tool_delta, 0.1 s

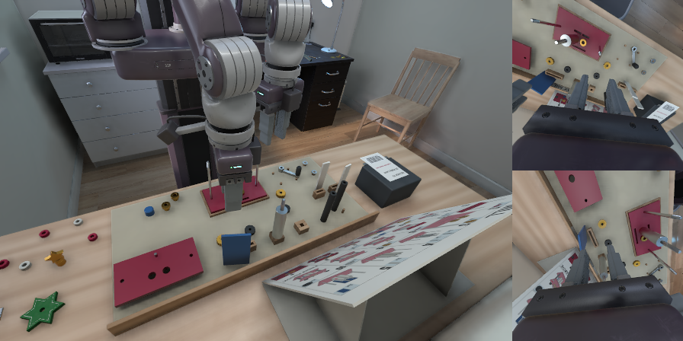R -29 317 297, -1 100 0, -24 0 97, 35. L 53 284 458, -1 100 0, 76 1 65, 35. Base. Camera 497, 3 65 76, 100 -5 0

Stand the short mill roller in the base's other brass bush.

R450499500500499500500 L473544515499500503500
